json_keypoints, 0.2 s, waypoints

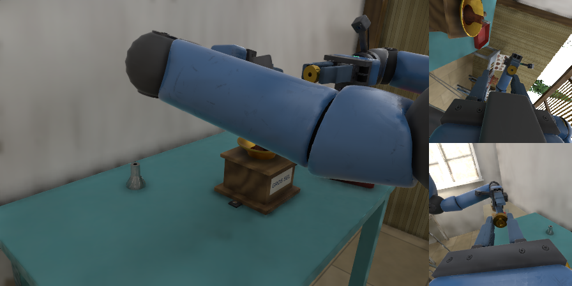R 400 -16 293, 0 100 -2, 100 0 0, 30. L 399 101 273, 12 -96 -24, 15 -22 96, 50. Base. Camera -11 501 391, 76 -55 -36, -57 -82 5
{"right": {"points": [399.9, -135.7, 295.5, 375.6, -15.6, 293.3, 425.2, -15.8, 293.3]}, "left": {"points": [384.6, 216.5, 301.7, 404.2, 93.1, 306.5, 393.7, 108.8, 238.7]}, "base": [0.0, 0.0, 0.000]}

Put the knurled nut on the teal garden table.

{"right": {"points": [398.1, -136.4, 295.0, 376.7, -16.3, 294.8, 420.8, -16.5, 294.7]}, "left": {"points": [390.8, 209.6, 295.5, 400.8, 86.7, 316.3, 396.2, 94.6, 246.5]}, "base": [0.0, 0.1, 0.000]}
